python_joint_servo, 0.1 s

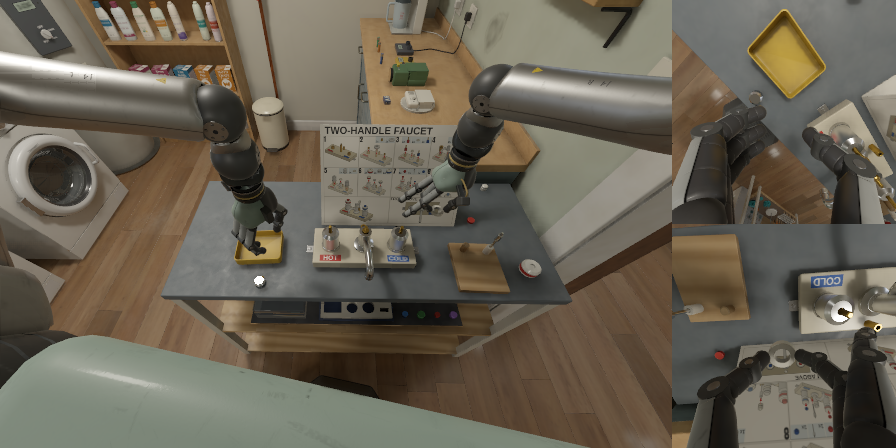R joints 104 23 -116 79 -71 17 45, 612 -160 158, -1 3 -100, -19 98 3, 27, tips 0 -25 145, 23 86 142, 0 20 146, -23 91 138. L joints 114 49 -120 124 -72 5 -50, 440 243 165, 1 0 -100, 84 -54 1, 42, tips 0 31 144, 23 -29 146, 0 -29 146, -23 -30 146. Torso joints 759. Base. Head 11 53. Camera 129 15 677, 59 11 -80, 19 -98 0
right.servo_j([1.811, 0.400, -2.020, 1.374, -1.245, 0.303, 0.785])
right.gripper.move(0.027)
right.move_thumb(0.000, -0.025, 0.145)
right.move_index(0.023, 0.086, 0.142)
right.move_middle(0.000, 0.020, 0.146)
right.move_ring(-0.023, 0.091, 0.138)
left.servo_j([1.982, 0.857, -2.087, 2.168, -1.260, 0.093, -0.877])
left.gripper.move(0.042)
left.move_thumb(0.000, 0.031, 0.144)
left.move_index(0.023, -0.029, 0.146)
left.move_middle(0.000, -0.029, 0.146)
left.move_ring(-0.023, -0.030, 0.146)
torso.move(0.759)
base.move(0.000, 0.000, 0.000)
head.move(0.193, 0.926)

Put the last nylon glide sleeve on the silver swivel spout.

right.servo_j([1.806, 0.324, -1.996, 1.399, -1.241, 0.304, 0.731])
right.gripper.move(0.013)
right.move_thumb(0.000, -0.021, 0.144)
right.move_index(0.023, 0.091, 0.138)
right.move_middle(0.000, 0.013, 0.144)
right.move_ring(-0.023, 0.092, 0.139)
left.servo_j([1.983, 0.858, -2.087, 2.168, -1.260, 0.093, -0.877])
left.move_thumb(0.000, 0.031, 0.145)
left.move_ring(-0.023, -0.029, 0.146)
